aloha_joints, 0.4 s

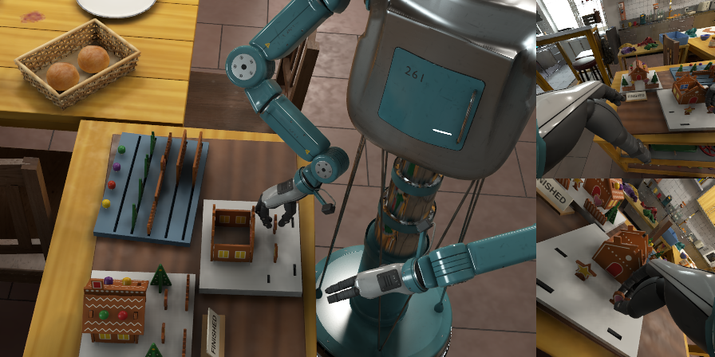R joints 39 34 -94 102 15 -100 143, 314 -227 66, -2 -1 -100, 47 -88 -1, 13, tips 14 33 125, 21 61 126, 4 61 126. L joints 61 31 -77 78 94 -41 3, 499 45 242, -30 -40 -87, -79 61 -1, 96, tips 15 12 123, 21 -106 124, 4 -106 125. Torso joints 442. Base. Camera 1497 279 1624, -61 -28 -74, -49 87 8
[1.072, 0.544, -1.337, 1.356, 1.636, -0.721, 0.045, 1.00, 0.015, 0.012, 0.123, 0.021, -0.106, 0.124, 0.004, -0.106, 0.125, 0.684, 0.600, -1.641, 1.784, 0.269, -1.746, 2.494, 0.13, 0.014, 0.033, 0.125, 0.021, 0.061, 0.126, 0.004, 0.061, 0.126, 0.442, 0.000, 0.000, 0.000]

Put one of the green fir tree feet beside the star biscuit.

[1.072, 0.544, -1.337, 1.356, 1.635, -0.721, 0.045, 1.00, 0.015, 0.012, 0.123, 0.021, -0.106, 0.124, 0.004, -0.106, 0.125, 0.697, 0.628, -1.624, 1.858, 0.283, -1.795, 2.485, 0.14, 0.015, 0.033, 0.125, 0.021, 0.062, 0.126, 0.004, 0.061, 0.126, 0.442, 0.000, 0.000, 0.000]
